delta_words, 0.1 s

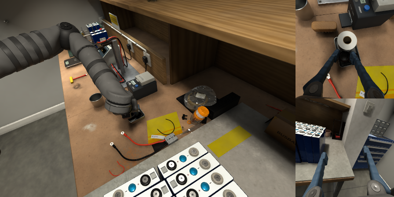R -28 351 -463, 96 14 25, 28 -39 -87, 124. L -155 524 486, -7 84 54, 99 0 12, 36. Camera 1359, -9 67 74, 99 13 0

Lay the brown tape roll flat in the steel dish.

L right 0 tipaway 0 open 10
